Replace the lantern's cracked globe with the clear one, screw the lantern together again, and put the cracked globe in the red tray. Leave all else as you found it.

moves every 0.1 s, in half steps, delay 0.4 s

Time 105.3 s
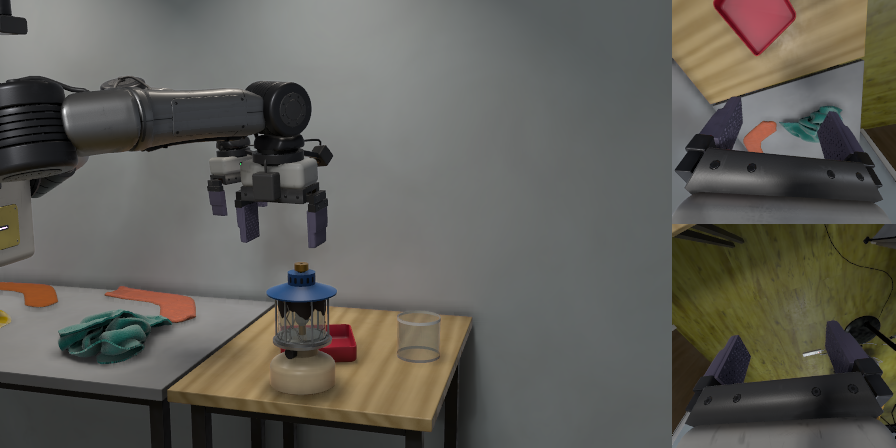C510 R482557517504600507592500460094e416515464 L451567650509600500430507429094e381512698

hold
B500505503
B500516512
B500532523
B500546533
B501556540
B503560543
B505558542
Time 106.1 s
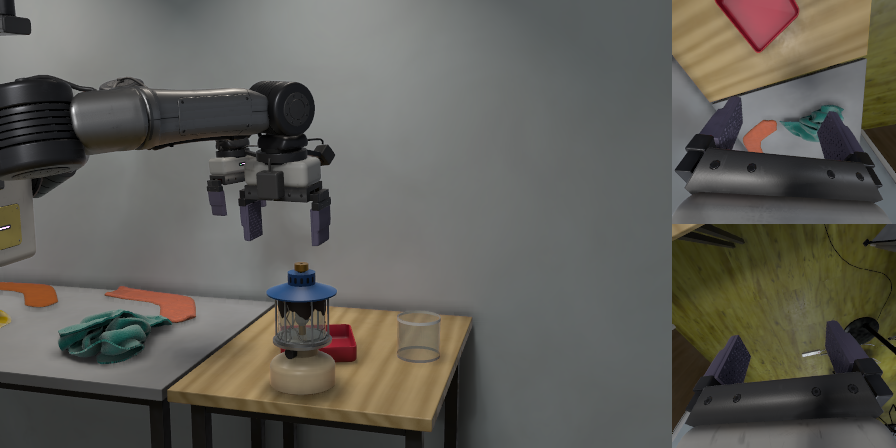C510 R484557522503600507592500462094e418515467 L449568655509600500431506428094e380512701

B506550536
B506537527
B504521516
hold
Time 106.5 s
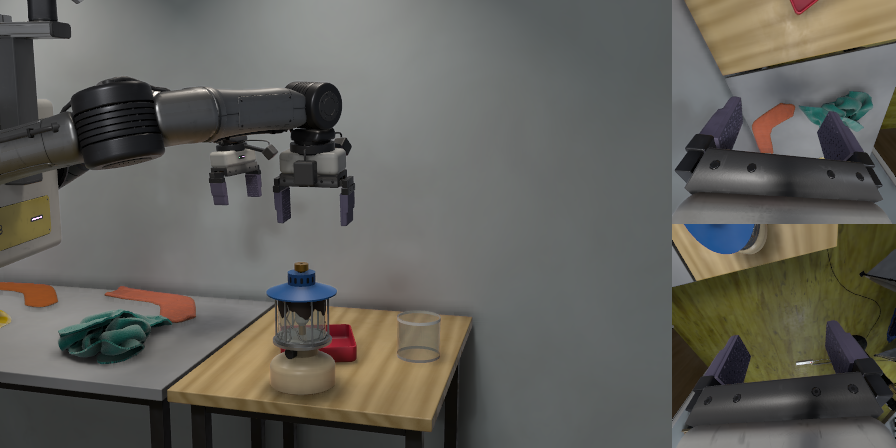C510 R493557563502600508596500473094e433515497 L444567690509600501440507420094e370512725

hold
hold
hold
hold
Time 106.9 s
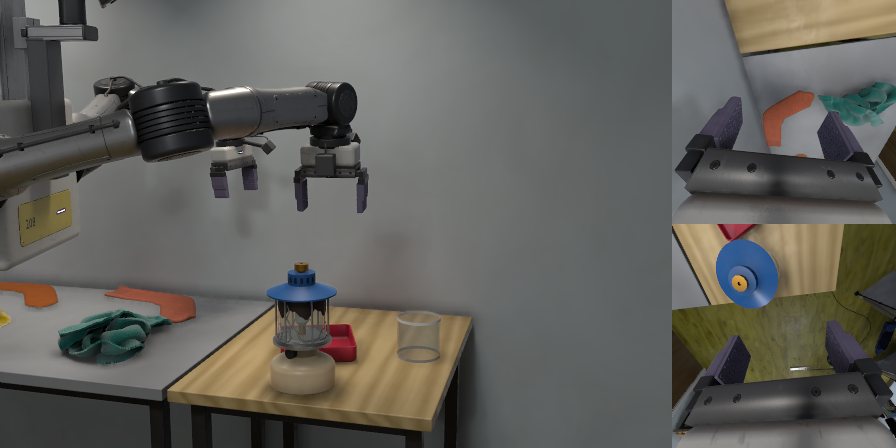C510 R499557587502600508598500480094e444515521 L440567711509600502446507416094e362512743

hold
hold
R497500512506504502460 L505498489499500498471
R494500527515512504460 L513496477495502494500
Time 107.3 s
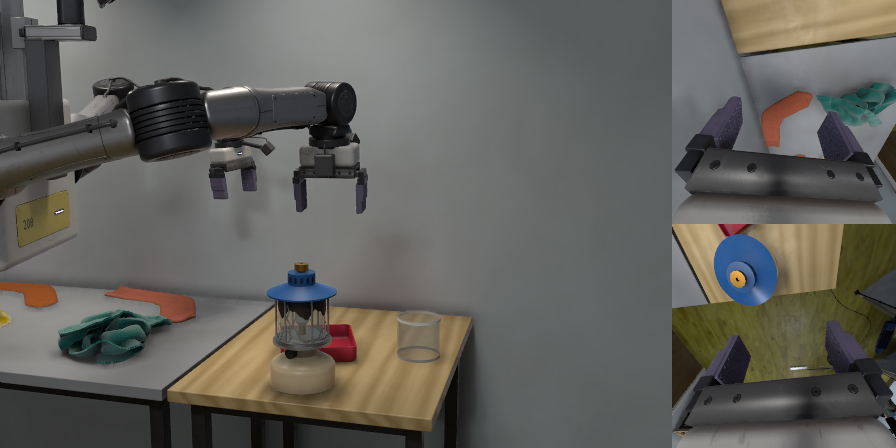C510 R498557585502600508598500479094e444515520 L440567709509600502445507417094e362512743

R491498552529522508460 L523496457490504491500
R488494569540530514460 L532494439487504488500
R482486589550540521460 L544496419482504482500
R482476599558550529466 L552500407479506479500
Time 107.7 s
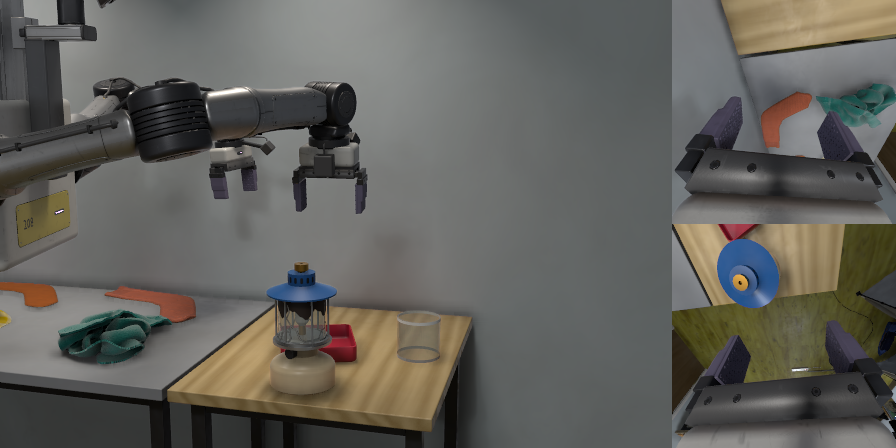C510 R498557587501599511597501478094e444516520 L441567708510599501445507417094e363513743

R483466599560554536500 L554506399478506477500
R488458590557554542500 L555510397480506477500
R493450581553552547500 L557516396480506475500
R499446575552550549500 L556522395480506475500
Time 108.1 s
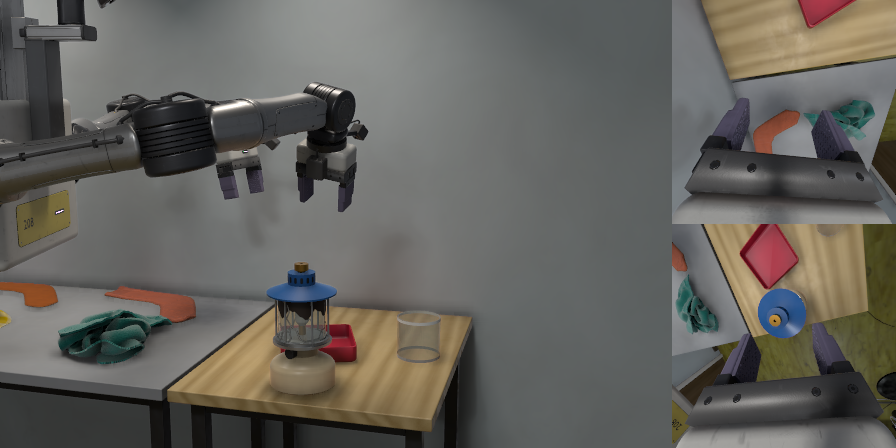C510 R496556600497594535590517461065e445521521 L447566697518598493444504418078e370524745

R504444566551548552500 L555528397478506477500
R508444557550548556500 L551532402480506477500
R514444546547546560500 L546532415483506480500
R520446537545544561500 L536528433486504483500
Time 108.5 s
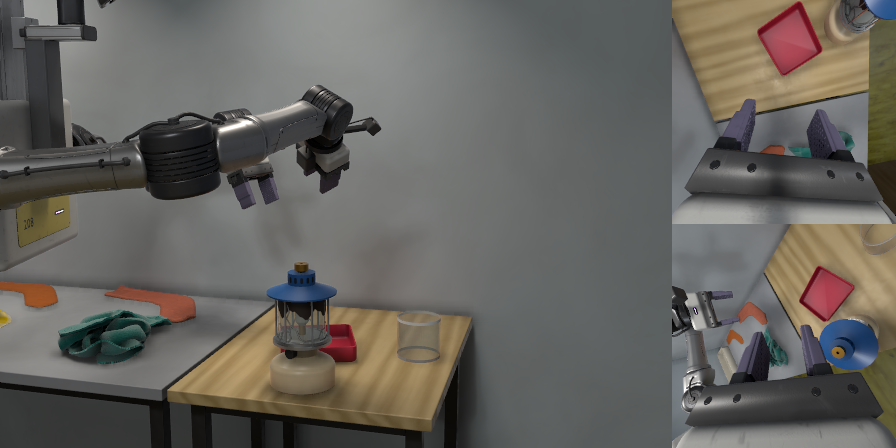C510 R493547619494571571561559446040e447528522 L458568676533591477440502420065e390556741

R526448531544542563500 L522520459491502489500
R531452524544540565500 L511512476496502493500
R535458516543538567500 L505506491
R537466509542536569500 L503502497498500499500
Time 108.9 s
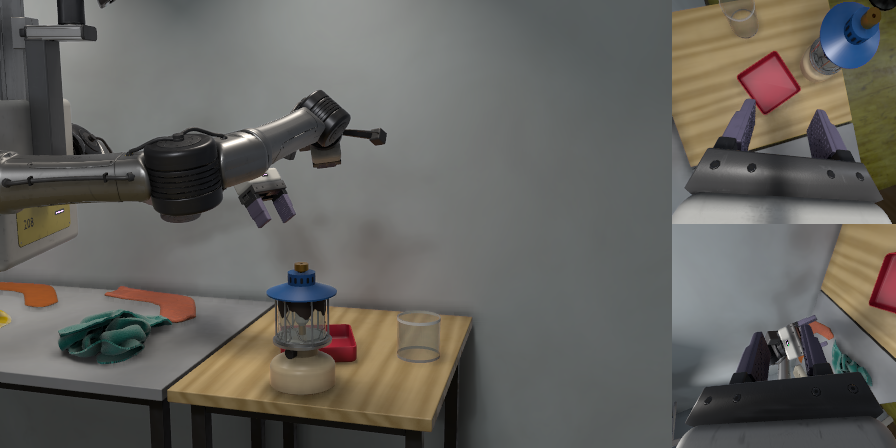C510 R495534632501536593506593464040e447534524 L470575654547580462437500422065e402573730

R541470502542536569500
R543476496541536568500
R544484492540534570500
R545494488540534570500
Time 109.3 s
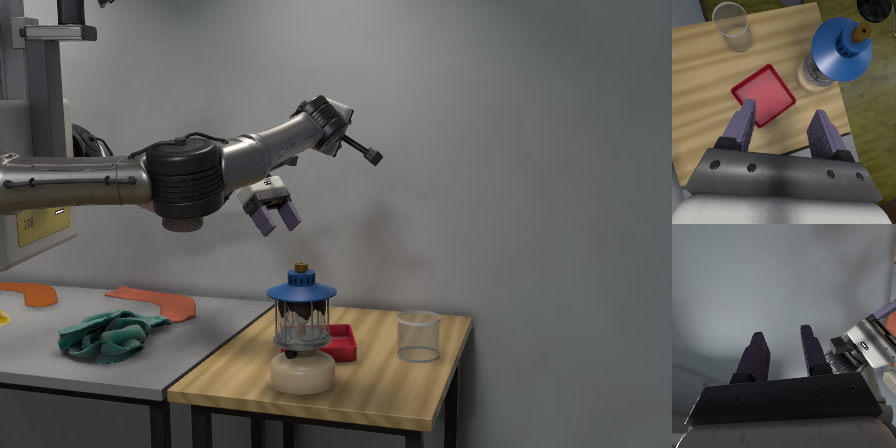C510 R501526636515514598462592493040e448535525 L472577650550577459436501423065e405578726

R546502484540534570500
R543510481540532570500
R542518477540532570500
R538526476540534570500
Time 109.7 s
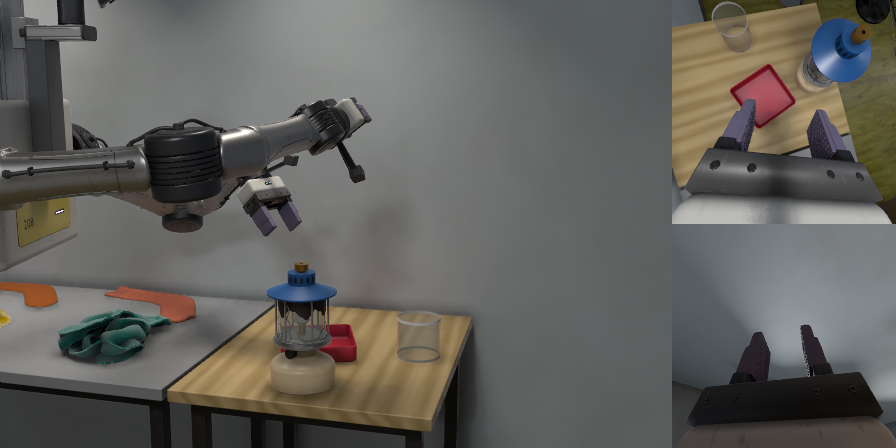C510 R511521635540497592423553535040e447530525 L473577650550577459436500423065e405578726

R534536475539536572500
R529544473537536571500
R522550473537536571500
R514556473536536569500
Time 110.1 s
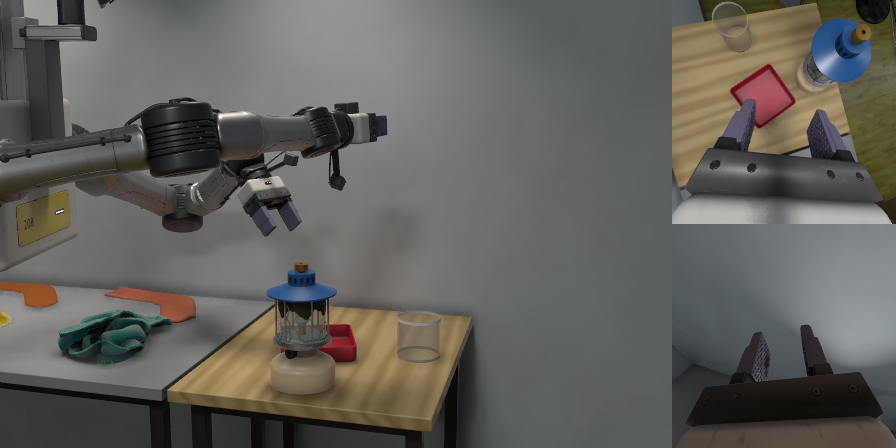C510 R520523631562498579421498562040e446522526 L473577650550577459436500423065e405578726

R506564473536538571500e497482512
R500570471534542570500
R492572471532544570500
R481576472528544569500e503508505
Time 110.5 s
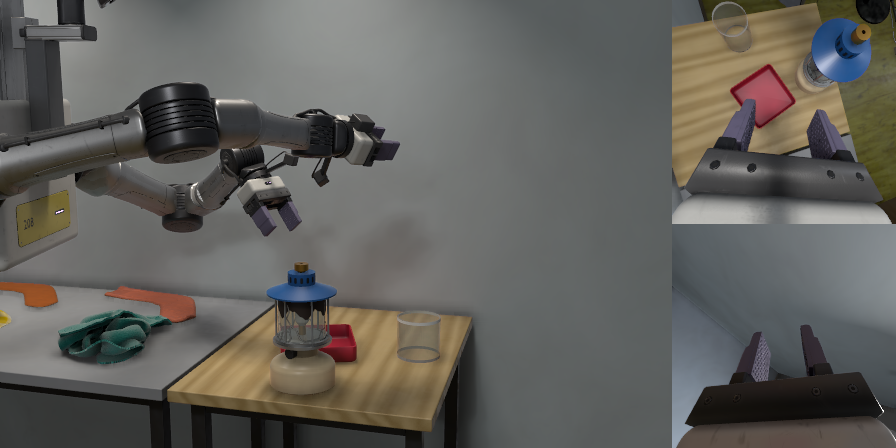C510 R525532626577515562454446570040e445516529 L473577650550577459436500423065e405578726

R470576475525546570500e501506504
R459576476523548569500e503512505
R449576475519550570500e503516503
R439574474515550571500e504518501
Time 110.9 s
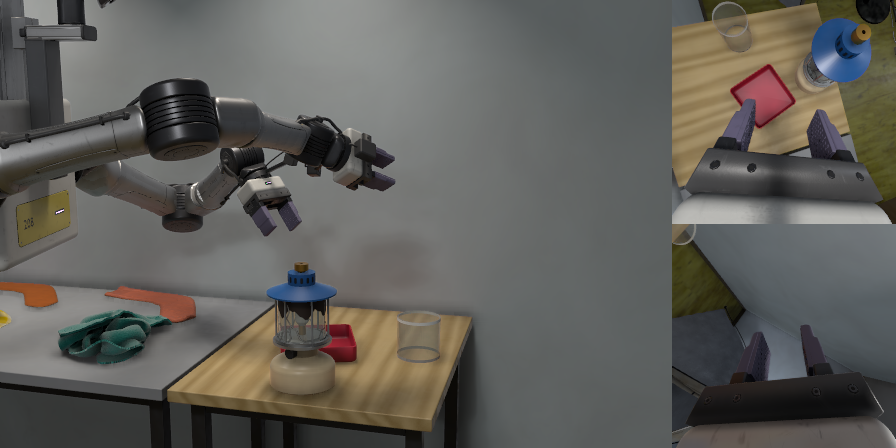C510 R525547620579542545509420559040e445515530 L473577650550577459436500423065e405578726

R426568474511552570500
R418562474505554568500
R408554471497554568500
R404544472493552567500e502510507
